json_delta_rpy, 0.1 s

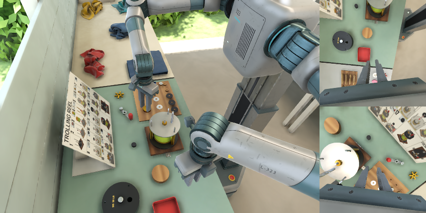R 522 -9 143, 0 0 -100, 59 -81 0, 31. L 452 430 265, 0 0 -100, -97 -25 0, 19. Base. Camera 626 639 874, -18 -65 -74, -97 23 3

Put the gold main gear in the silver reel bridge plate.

{"right": {"position": {"x": -5.8, "y": -18.9, "z": -14.0}, "rotation": {"roll": -0.1, "pitch": 0.0, "yaw": 0.0}, "grip": 0.49}, "left": {"position": {"x": -0.4, "y": 0.1, "z": 0.1}}}
